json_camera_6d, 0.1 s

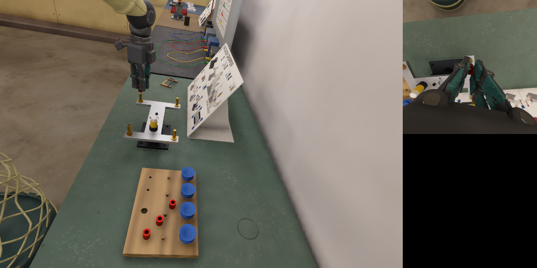R -223 -185 775, -18 76 62, 33 -55 77, 12. Camera 1390, 17 -76 -62
{"arm": {"position": [-0.223, -0.185, 0.775], "rotation": [-0.927, -0.343, 0.150, 0.327, -0.548, 0.770], "gripper": 0.012}}

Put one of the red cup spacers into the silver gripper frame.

{"arm": {"position": [-0.225, -0.176, 0.779], "rotation": [-0.927, -0.343, 0.150, 0.327, -0.548, 0.770], "gripper": 0.000}}
